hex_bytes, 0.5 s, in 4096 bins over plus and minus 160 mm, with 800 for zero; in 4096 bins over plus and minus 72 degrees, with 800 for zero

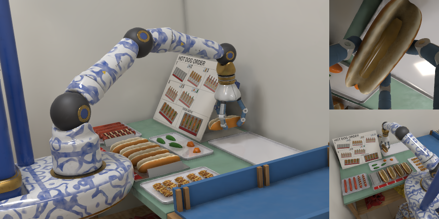R 180 537 1843, -1 100 6, 52 5 -85, 57, tips 0 -41 146, 29 19 145, -28 18 145. Base. Camera 609, -2 24 97, 100 9 0

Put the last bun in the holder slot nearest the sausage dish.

4B29657907F77F745E9BC8007A781B87583582678B841822800800800
